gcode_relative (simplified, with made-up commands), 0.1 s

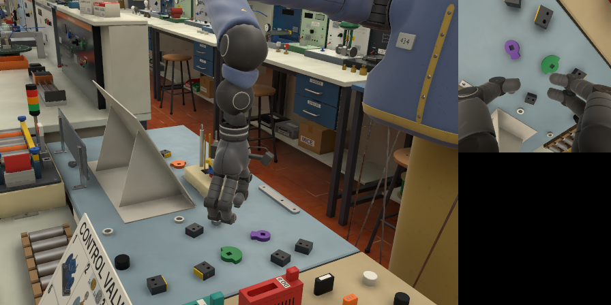R 766 60 85, -1 -1 -100, 79 61 -1, 48, tips 0 -36 159, 15 34 160, -15 34 160. Base. Camera 1208 801 567, -47 -80 -37, -87 49 3

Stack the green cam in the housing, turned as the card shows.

G91 G1 X4.5 Y9.5 Z-9.1 A-0.1 B0.1 C-5.4 S47.9
